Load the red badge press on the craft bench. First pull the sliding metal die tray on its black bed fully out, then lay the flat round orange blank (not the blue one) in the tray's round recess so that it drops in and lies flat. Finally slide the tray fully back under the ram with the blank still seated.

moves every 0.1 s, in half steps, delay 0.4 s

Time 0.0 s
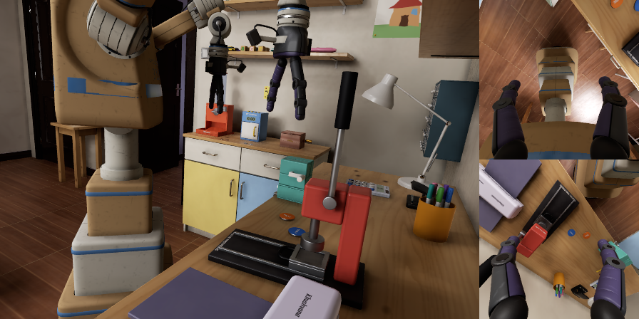C514 R522510405500600500474500597126t500426646i500574647e475429377 L482519493500600500526500403126t500575646i500426647e463441543

R496496502 L496498502
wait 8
R496500502t500501500i500499500
R491510500503492496500t500512500i500488500
R487524500507482492500
R479542500509474488500t500511500i500490500
R472558499510470485500t500506501i500490502
R466574500510468485500t500499500i500499500
R462586500511468487500t500498499i500500499
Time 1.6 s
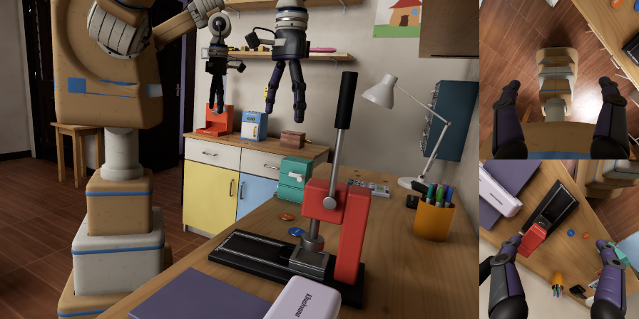C514 R521512405501600501471499596118t500432647i500567647e475430376 L482519494500600500526500403126t500575646i500426647e463441543

R459594500513468486500t500499499i500503499
R459594500513468486500t500513502i500480501
R463596499510468485500t500501500i500501500
R471596497510470485500i500503499
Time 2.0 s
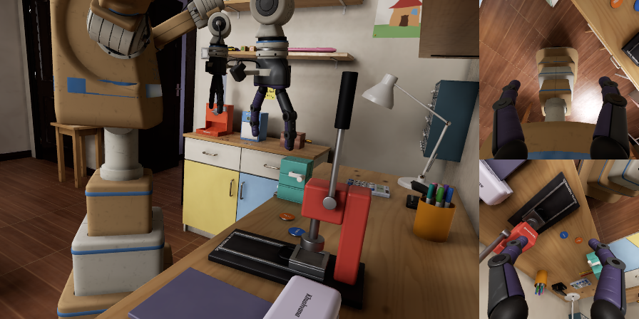C514 R516527405510599510450496586103t500439647i500558648e471440364 L482519493500600500526500403126t500575646i500426647e463441543

R484598495511468487500e445672475
R495598491511468487500e446628493
R508582482508470486500e457574501
R518564483510470485500e472548504
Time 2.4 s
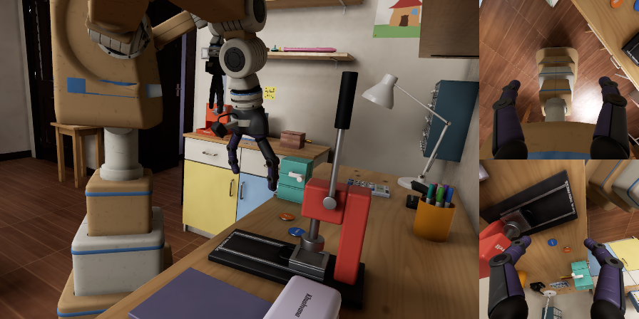C514 R509548404516596522430495571092t500443647i500552648e465464351 L482519493500600500526500403126t500575646i500426647e463441543

R519546485508472486500e489526504
R517528489508478489500
R511510494503488494500
hold
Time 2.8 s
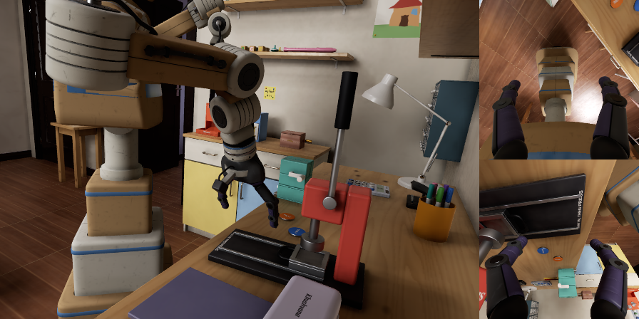C514 R509568403518592535415497553105t500439646i500560647e454492348 L482519493500600500526500403126t500575646i500426647e463441543

R498496501499500498500
hold
R498496501
R504502500
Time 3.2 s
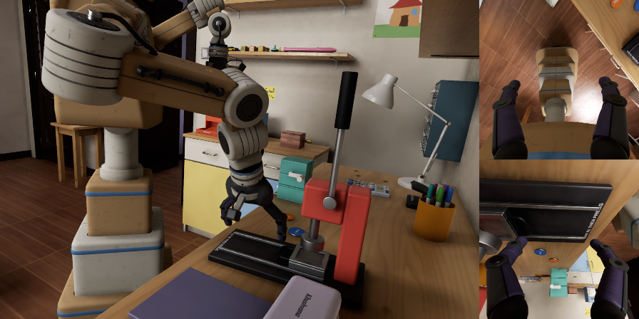C514 R513574400518589542409500541105t500439646i500560647e453496349 L482519493500600500526500403126t500575646i500426647e463441543

R509510500
R513518500
R513524500
R509524500
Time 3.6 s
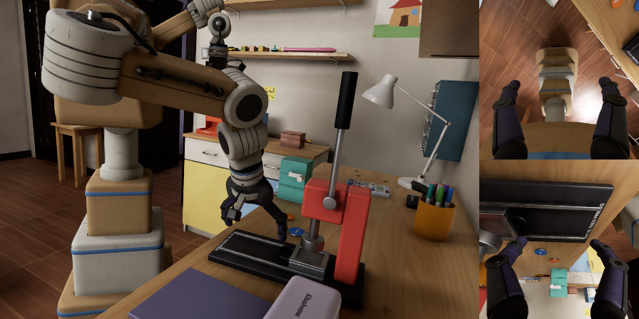C514 R513574400519589541409500541105t500439646i500560647e453496349 L482519493500600500526500403126t500575646i500426647e463441543

R502522499
R498518501
R496512502
R493504504
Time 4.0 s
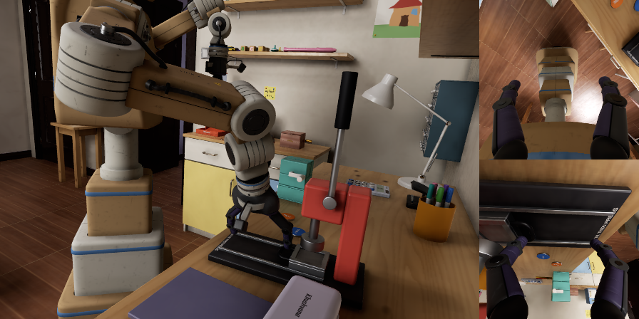C514 R516579400518589542409500541105t500439646i500560647e456499351 L482519493500600500526500403126t500575646i500426647e463441543

R487498505
R480496509500498500500
R470496512t500501500
R456496519t500504501
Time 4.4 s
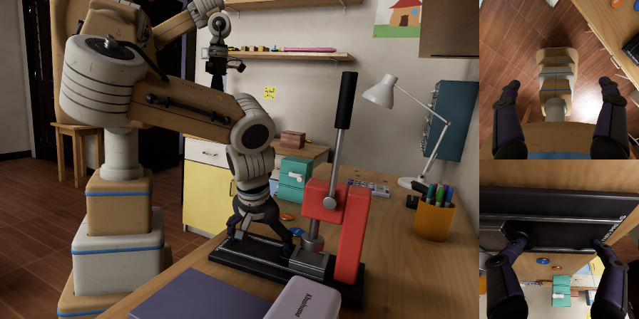C514 R516583400518589542409500541105t500439646i500560647e456503352 L482519493500600500526500403126t500575646i500426647e463441543

R446496522t500507501
R441496525t500509502
R437496527t500510502
R439496526t500511502
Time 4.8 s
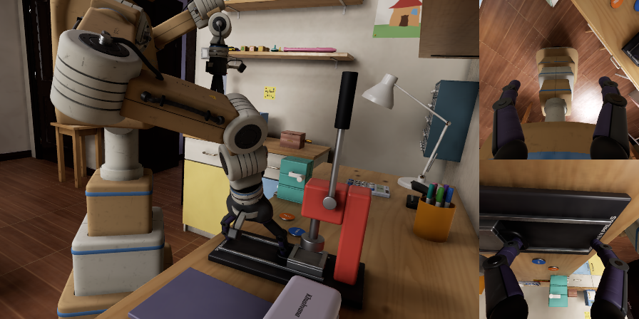C514 R513583402518589542408500540111t500433645i500560647e454502351 L483519493500600500526500403126t500575646i500426647e463441543

R443496524t500511501
R450498521
R459498518t500510501
R471496514
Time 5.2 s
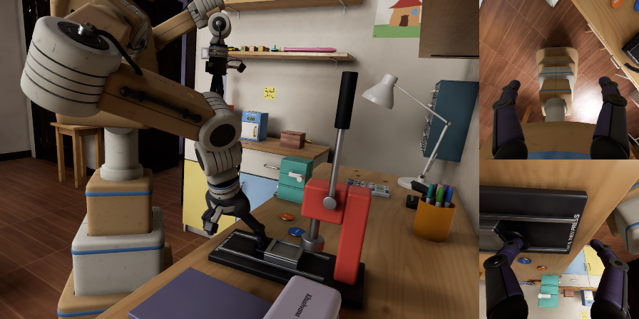C514 R501583407518589541408500540109t500435645i500560647e448499349 L482519493500600500526500403126t500575646i500426647e463441543

R478496510
R481496508
R485496506
R487498505
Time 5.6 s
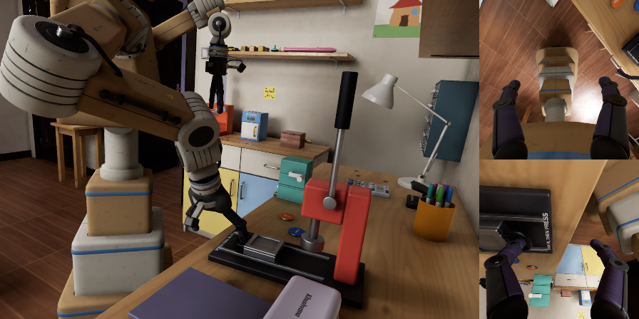C514 R493583411518589542408500540105t500439646i500560647e442500348 L482519493500600500526500403126t500575646i500426647e463441543

R489498504
R490496503500500500500
R490496503
Rt500507502
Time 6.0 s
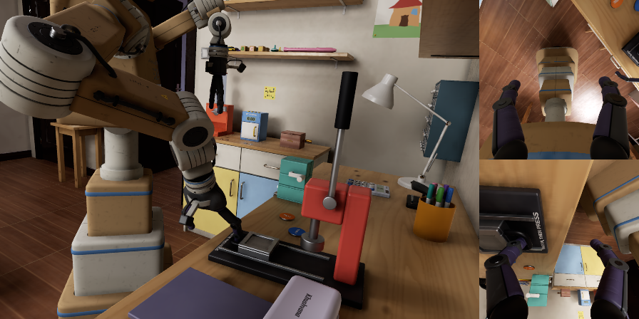C514 R491583411518589542408500540104t500440646i500560647e440500348 L482519493500600500526500403126t500575646i500426647e463441543

hold
R492496502
R496488500t500508501
R500480500
R501468502
R503458505t500503500i500494500
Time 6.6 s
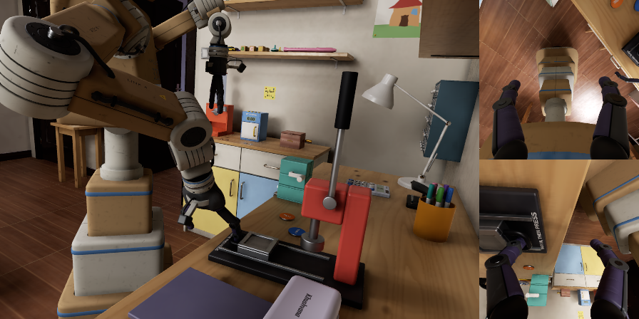C514 R490583412519589542408500540105t500438646i500560647e439500348 L482519493500600500526500403126t500575646i500426647e463441543

R517452518498500501500t500496499i500488500
R531454528495500503500t500494499i500488500
R533470527495500503500i500488499e568488508
R530488525495500503500i500488494e544532517
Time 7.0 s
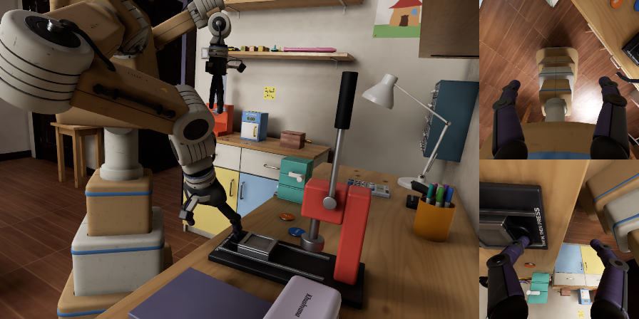C514 R491579411518589542408500540100t500444647i500560647e440498348 L482519493500600500526500403126t500575646i500426647e463441543

R526496527496500502500i500488490e543534520
R527496524496500500500t500504500i500491493e542532523
R531498528496500500500t500516500i500488499e541552534
R545502541493500504500t500510500i500496494e564566554
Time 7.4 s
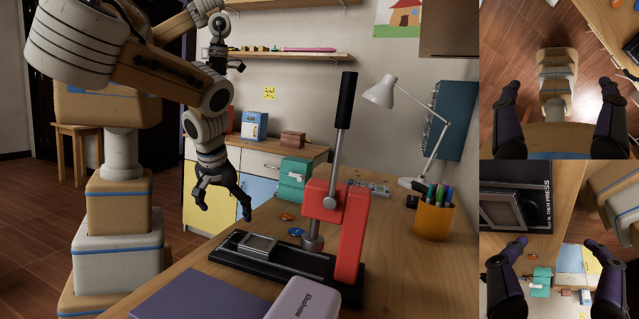C514 R496571416517591539408500540092t500440646i500548646e452493348 L483519494500600500526500403126t500575646i500426647e463441543

R559504554490500503500t500514496e588552570
R566502559490498503500t500510492e596528575
R567504561490500503500t500511491i500502497e594508576
R566504558489500504500t500506493e586500578
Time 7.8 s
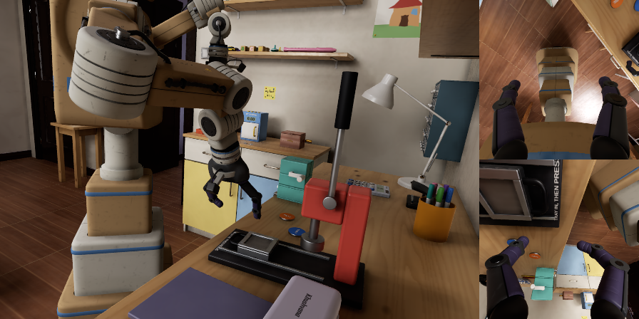C514 R502572421516592536409500540074t500444646i500535639e460502353 L482519493500600500526500403126t500575646i500426647e463441543

R566504558488500502500t500504495e581490581
R566506558490500503500t500502496e572482582
R563508557490500503500t500503495e563476582
R557516555490500503500t500508499i500489496e558474587
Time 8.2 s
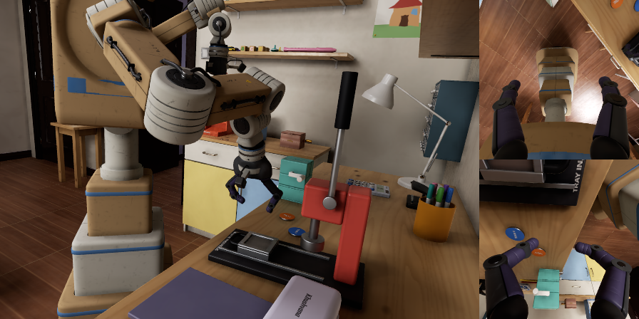C514 R516574433512594530408499540055t500460640i500532633e479509368 L482519494500600500526500403126t500575646i500426647e463441543

R550522550489500501500t500498503i500501500e547476582
R539528538491502500500t500500499e532482571
R526528527493502499500i500506502e520490557
R511524517e510498535
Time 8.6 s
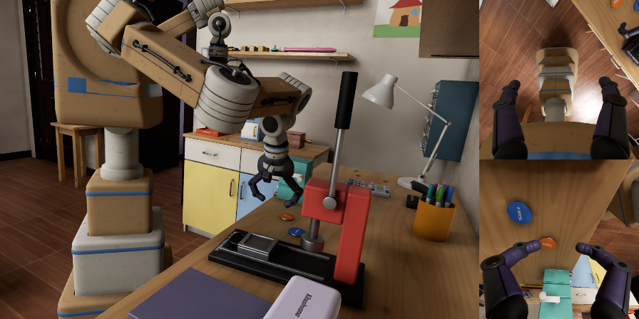C514 R530576445509597523408499540051t500465633i500533632e495506386 L482519493500600500526500403126t500575646i500426647e463440543

R504516511e503504519
Re501506511
hold
R497498499500500500500
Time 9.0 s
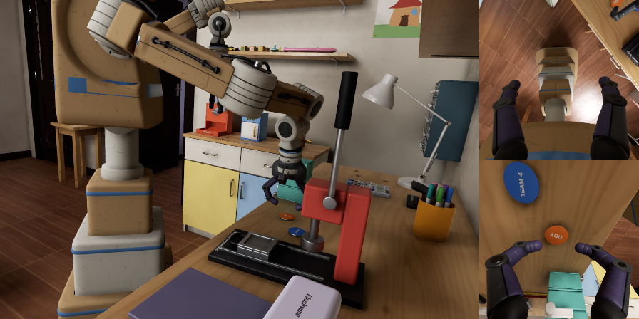C514 R539583453507598516408500540049t500466633i500532632e502502401 L482519494500600500526500403126t500575646i500426647e463440543

hold
R496496502
R496498502
R499506498
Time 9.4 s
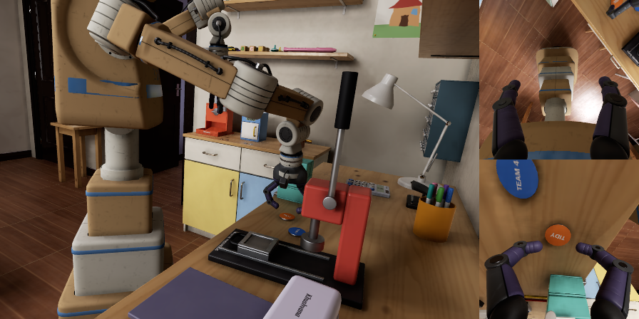C514 R540585454507598516408500540050t500467631i500533632e503502403 L482519493500600500526500403126t500575646i500426647e463441543

R502514495
R500518496
R499518498
R496512500
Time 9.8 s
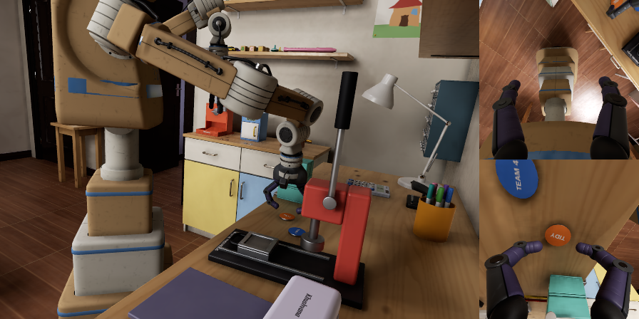C514 R540585454507598516408500540050t500467631i500533632e503503403 L482519493500600500526500403126t500575646i500426647e463441543

R496506502
hold
Ri500500501
hold
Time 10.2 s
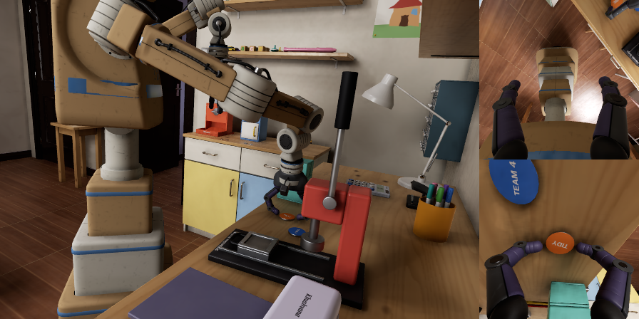C514 R541590453507598516408500540050t500467631i500533632e502504404 L482519493500600500526500403126t500575646i500426647e463441543

Rt500499501
Rt500504499i500495499
hold
R496498502t500504499
Rt500504500i500495500
Rt500507500i500495500
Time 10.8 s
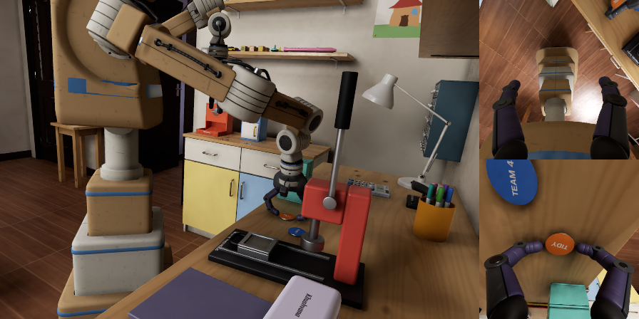C514 R541590453507598516408500540049t500467631i500533631e502505404 L482519493500600500526500403126t500575646i500426647e463441543

R497498499
Rt500501499i500498499
Rt500502498i500494498
hold
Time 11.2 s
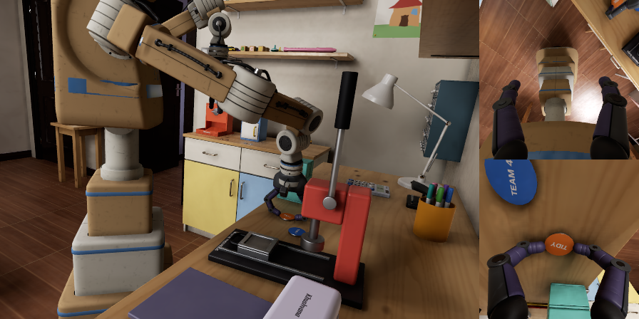C514 R541590453507598516408500540039t500472630i500528630e502505404 L482519493500600500526500403126t500575646i500426647e463441543

Rt500503499
hold
hold
R496490502
R496482502
